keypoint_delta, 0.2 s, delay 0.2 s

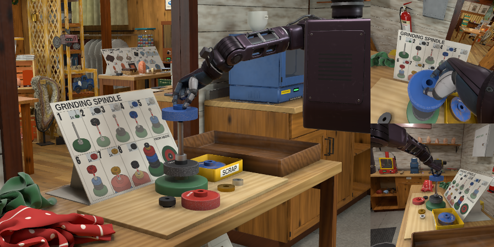R -16 211 1523, -38 87 -33, -66 0 75, 16, tips 13 20 104, 13 59 105, 6 38 52, -9 36 47, -18 35 43. Base. Camera 1325, 0 17 99, 100 2 0

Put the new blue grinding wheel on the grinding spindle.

R501511500489499511509499489t505535484i506465483m500500500r500500500l500500500 B500500500
